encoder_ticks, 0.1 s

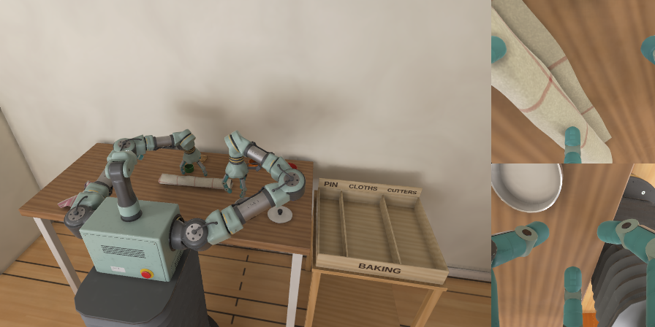R joints 125 60 -96 120 -108 128 38, 364 -291 1041, -1 0 -100, -94 35 1, 49, tips 0 -32 146, 28 16 147, -28 16 146. L joints 105 5 -105 65 -114 88 34, 655 -1 935, 33 0 -94, 94 0 33, 124, tips 0 70 146, 60 -35 147, -61 -36 146. Torso joints 267. Base. Camera -666 -520 1880, 82 15 -55, 17 -99 -2
3467,2728,960,3418,825,3500,2481,49,0,-32,146,28,16,147,-28,16,146,3239,2103,856,2784,752,3050,2439,124,0,70,146,60,-35,147,-61,-36,146,267,0,0,2048

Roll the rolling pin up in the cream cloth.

3466,2728,959,3418,824,3500,2480,49,0,-32,146,28,16,147,-28,16,146,3254,2142,854,2919,702,3030,2554,124,0,70,146,61,-35,147,-61,-35,147,267,0,0,2048
